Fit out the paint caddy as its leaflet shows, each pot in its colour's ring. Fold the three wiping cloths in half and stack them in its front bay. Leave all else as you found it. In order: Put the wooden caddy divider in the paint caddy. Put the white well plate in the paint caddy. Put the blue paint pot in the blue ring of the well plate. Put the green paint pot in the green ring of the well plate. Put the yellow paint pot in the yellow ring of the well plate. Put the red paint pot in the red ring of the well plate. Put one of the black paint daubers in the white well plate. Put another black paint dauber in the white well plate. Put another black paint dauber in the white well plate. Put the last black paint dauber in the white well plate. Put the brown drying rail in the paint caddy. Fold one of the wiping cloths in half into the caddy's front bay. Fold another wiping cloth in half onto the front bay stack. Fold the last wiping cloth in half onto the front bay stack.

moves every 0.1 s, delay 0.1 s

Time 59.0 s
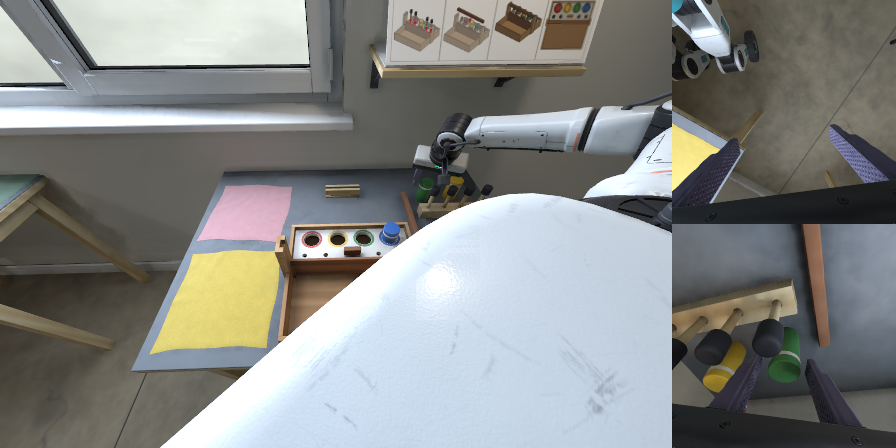C550 R575625395515590540406500535062e610535314 L385576220500600500425500433128e398509146 E458550

R501505501
hold
hold
R500500500500500500494
hold
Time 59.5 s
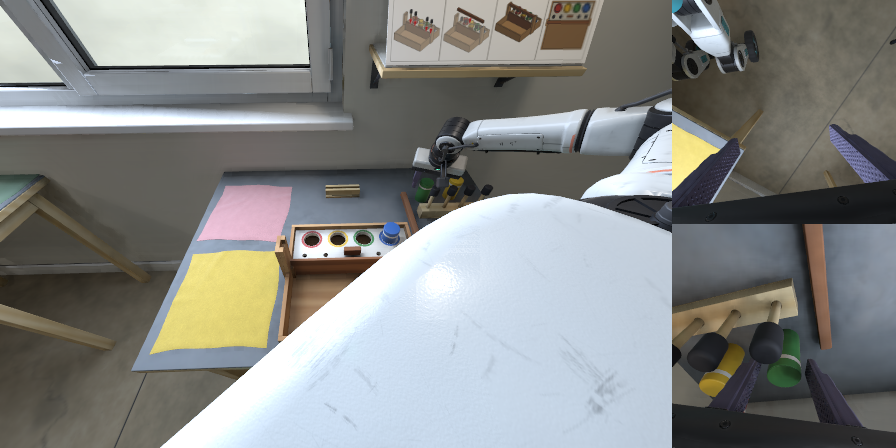C550 R576627396515590541406500535062e609536315 L385576220500600500425500433128e398509146 E458550

hold
hold
R500500500500500500494
hold
R500500500500500500494
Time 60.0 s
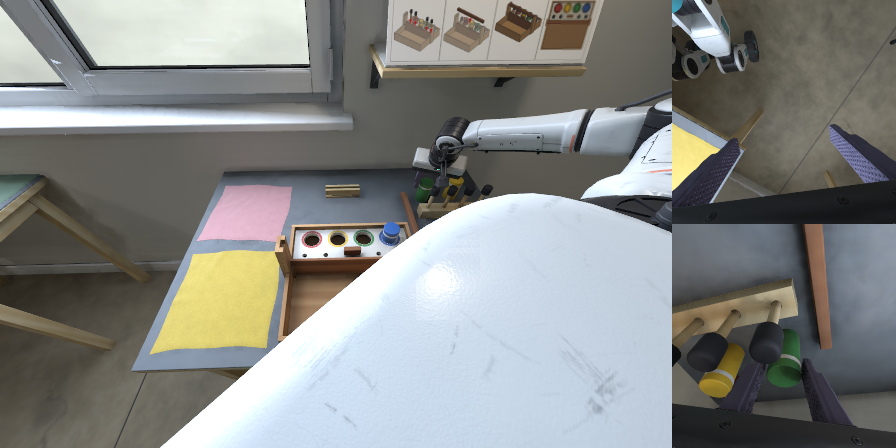C550 R576627396515590541406500535050e609536315 L385576220500600500425500433128e398509146 E458550

hold
R500500500499500500494
hold
hold
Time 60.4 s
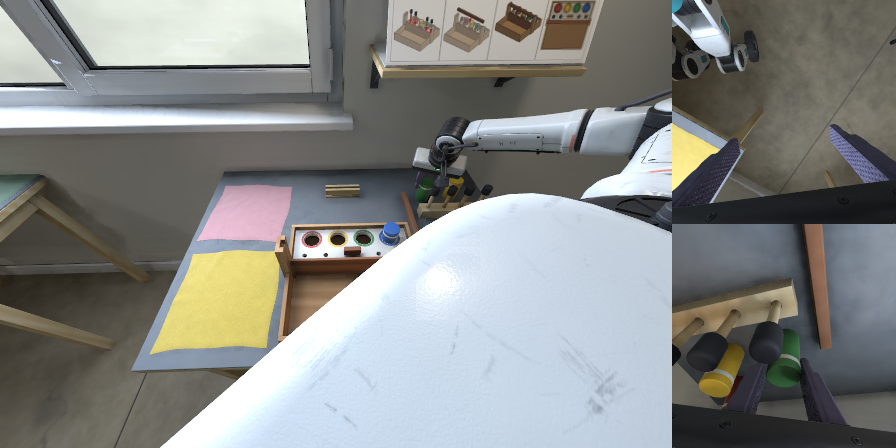C550 R576627396514591540406500535042e609536315 L385576220500600500425500433128e398509146 E458550

hold
R499493500500500500494
R497485500
R490480498501499500500
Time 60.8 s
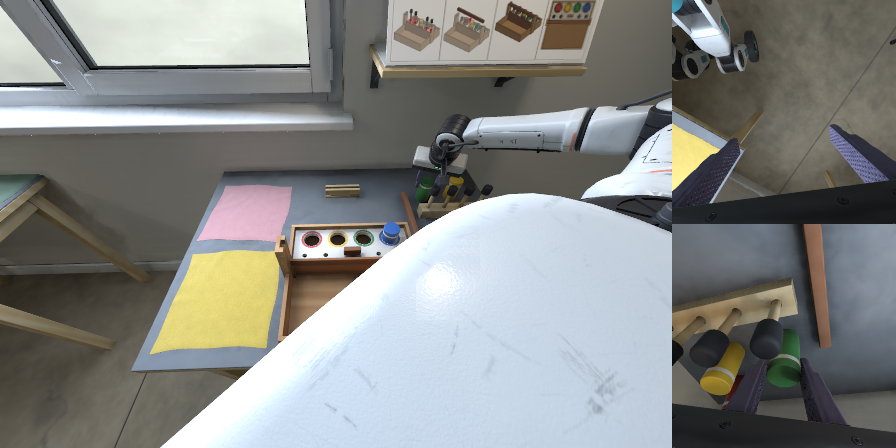C550 R575624396514591540406500534042e610535314 L385576220500600500425500433128e398509146 E458550

R482480495
R471484493500499500500
R461489490499498500500
R459491485500497500500
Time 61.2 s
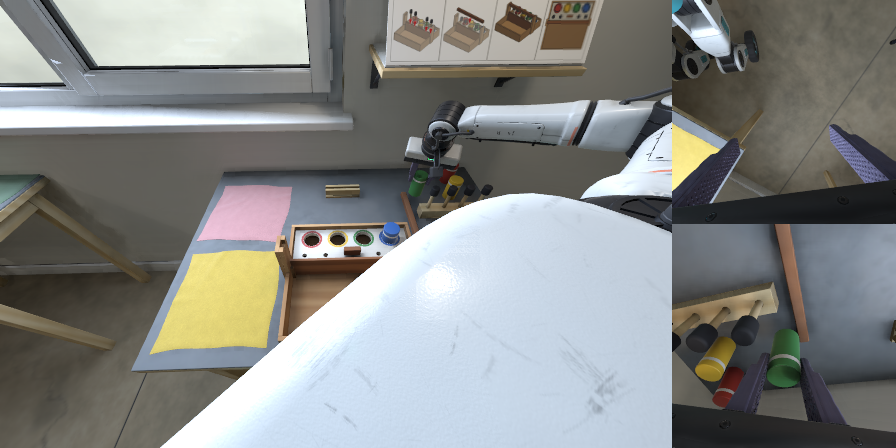C550 R563617392514591540405500532042e608536317 L385576220500600500425500433128e398509146 E458550

R460491481500497500500
R463492477500497500500
R464492474500497500500
R465492472500497500500
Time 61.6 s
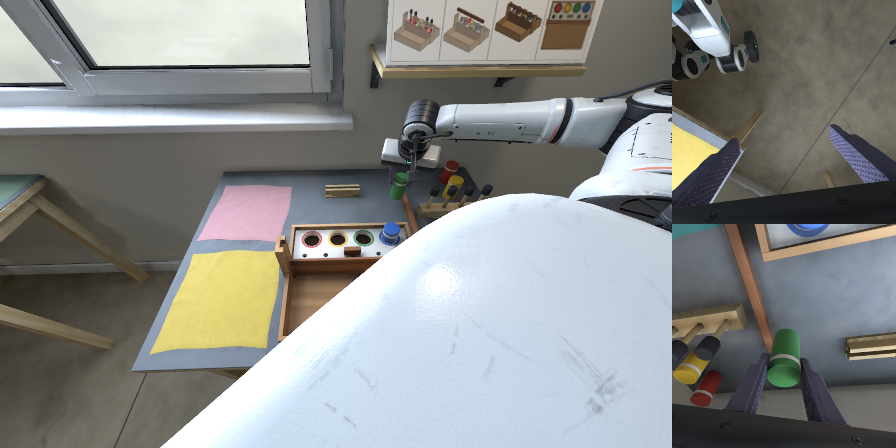C550 R546613382512590541404500528042e604537321 L385576220500600500425500433128e398509146 E458550

R465491472500497500500
R466491472499497500500
R467492471499497500500e483500516
R471494467500497500500e483498514 Le500498500
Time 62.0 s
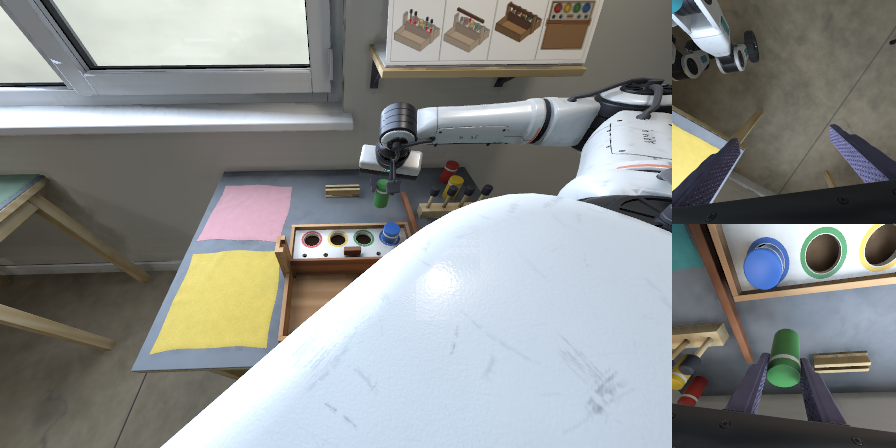C550 R530609370510590542403500523042e597538328 L385576220500600500425500433128e398510146 E458550

R476495465500497500500
R483497465
R489499467499498500500
R492500471
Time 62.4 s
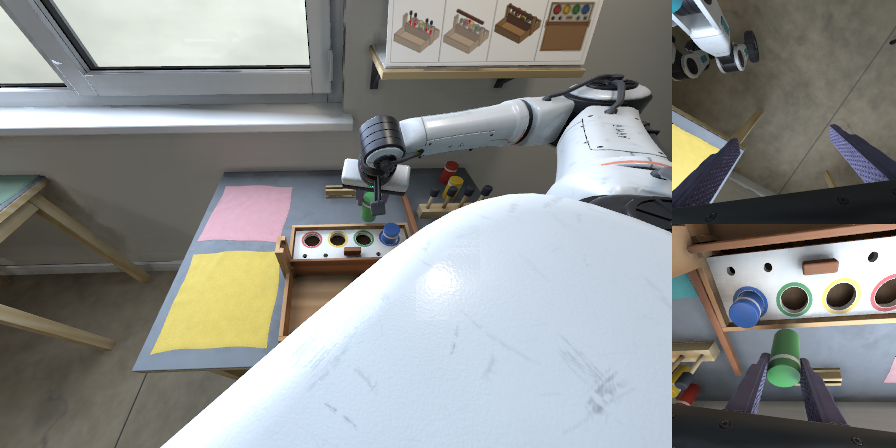C550 R522608354509590542402500520042e591539332 L385577220500600500425500433128e398509146 E458550

R493501475499498500500
R494503481
R496506486500499500500
R498509492500499500500
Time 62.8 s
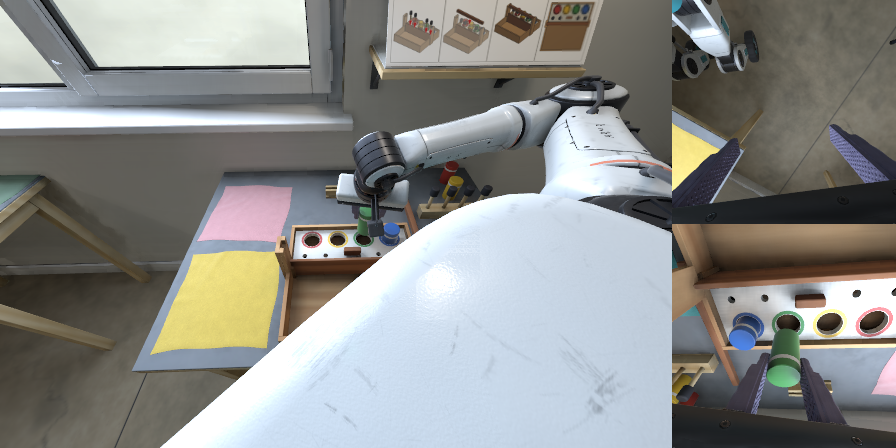C550 R520609346508590542402500518042e587540334 L385577220500600500425500433128e398509146 E458550

R500511497
R500511500
R500509500
hold
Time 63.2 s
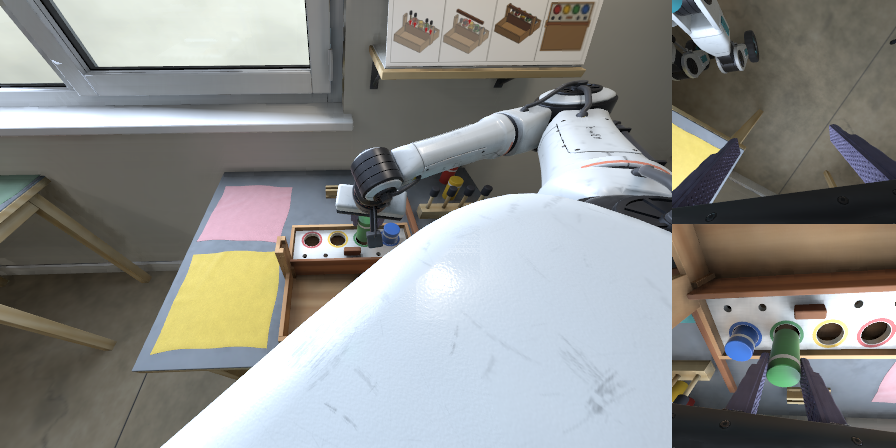C550 R520614345508590542402500517042e586542335 L385577220500600500425500433128e398509146 E458550

R500501500
hold
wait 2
R500501500
R500503501
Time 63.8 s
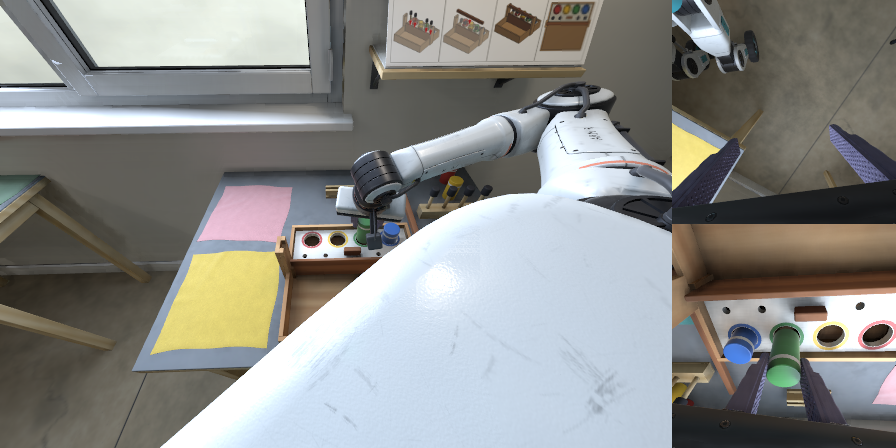C550 R520615345507590542401500517042e586542335 L385577220500600500425500433128e398509146 E458550

R500505501
R500505500
R500505499
R500505499
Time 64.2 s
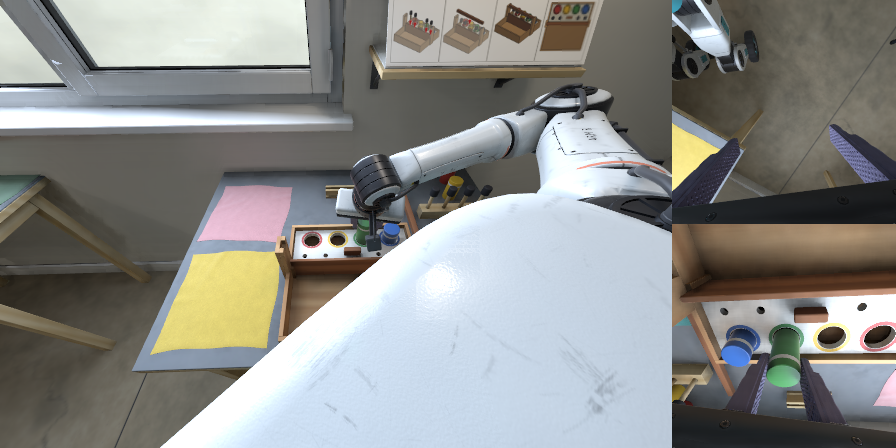C550 R520617345508590542402500517042e586542335 L385577220500600500425500433128e398509146 E458550

R500505500500500501500e500498500
R500505500
R500505500
R500505500
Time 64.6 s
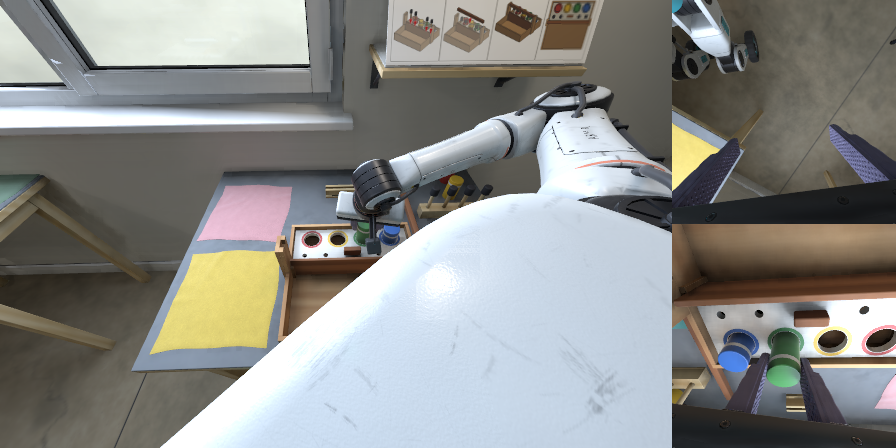C550 R520619345507590542402499517042e586542335 L385576220500600500425500433128e398509146 E458550

R500505500
R500505500
R500506500
R500506499
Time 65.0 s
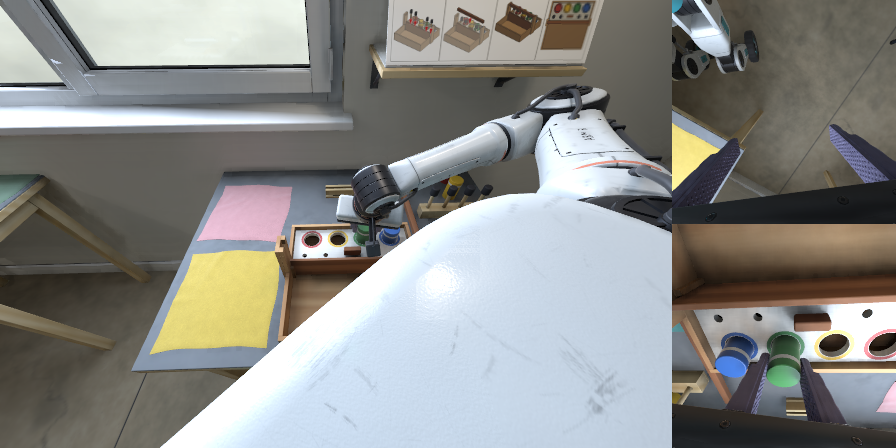C550 R520621345507590542402499517042e586543335 L385576220500600500425500433128e398509146 E458550

R500505499
R500505500
R500505500
R500505500
